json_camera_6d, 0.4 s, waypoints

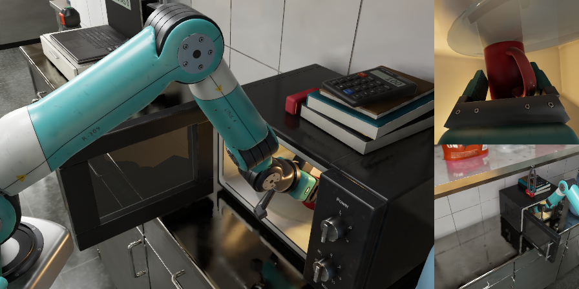R 212 89 918, 69 22 69, -56 -45 70, 77. Camera 682, 0 -84 -54
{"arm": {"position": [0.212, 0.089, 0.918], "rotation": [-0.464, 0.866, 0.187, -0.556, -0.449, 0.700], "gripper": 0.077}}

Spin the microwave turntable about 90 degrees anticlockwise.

{"arm": {"position": [0.198, 0.095, 0.909], "rotation": [-0.469, 0.864, 0.182, -0.562, -0.451, 0.694], "gripper": 0.094}}
